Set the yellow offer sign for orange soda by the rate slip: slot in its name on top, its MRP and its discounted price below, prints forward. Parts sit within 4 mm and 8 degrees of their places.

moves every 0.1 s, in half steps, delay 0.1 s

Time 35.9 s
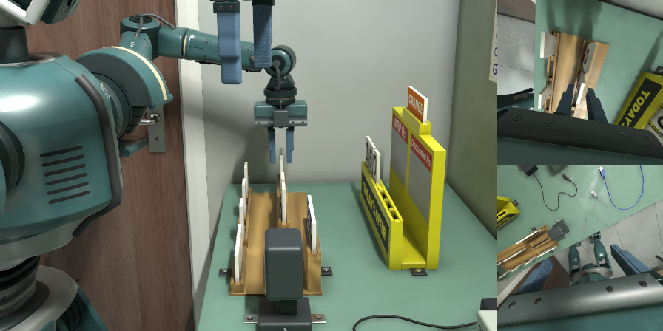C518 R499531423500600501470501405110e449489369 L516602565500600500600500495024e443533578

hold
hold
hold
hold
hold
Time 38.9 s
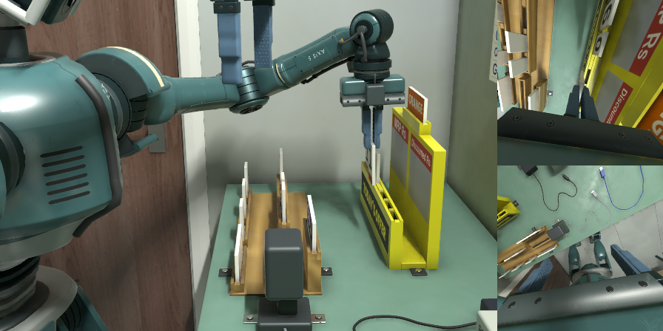C518 R499531423500600501470501405110e449489369 L558583521503600501600497495005e498559558

L518520503e503492499
L506514502e496492505
L499508502
L497504501
hold
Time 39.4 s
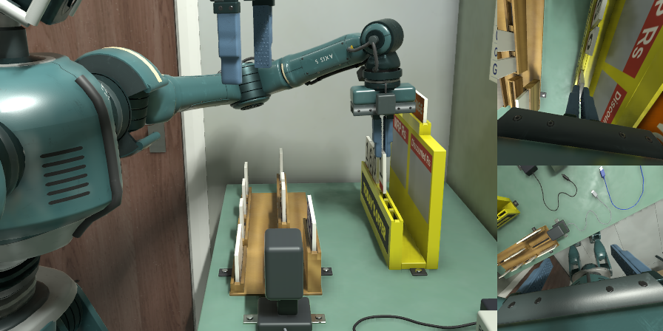C518 R499531423500600501470501405110e449489369 L561586522504600501600496495005e498557558

L500502500
hold
hold
L503506499500498500500
L503514497
L503518497
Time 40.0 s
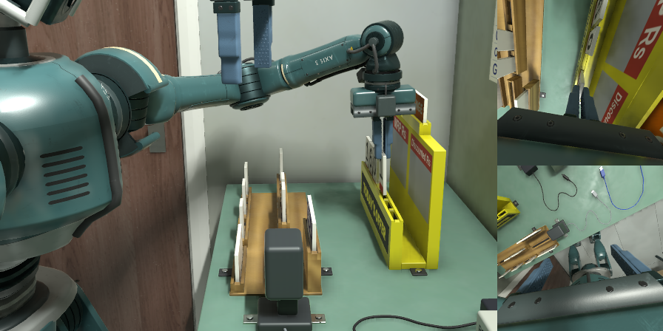C518 R499531423500600501470501405110e449489369 L561587521504600501600496495005e498557558

L501518498
L500518500
L500516500
L500512500
L500508500
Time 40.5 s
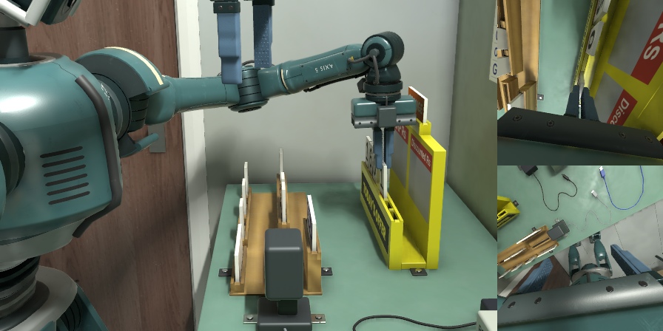C518 R499531423500600501470501405110e449489369 L561592521504600501600496495005e497559559

hold
hold
hold
L500502500501500503519
hold
L502500501500500500500
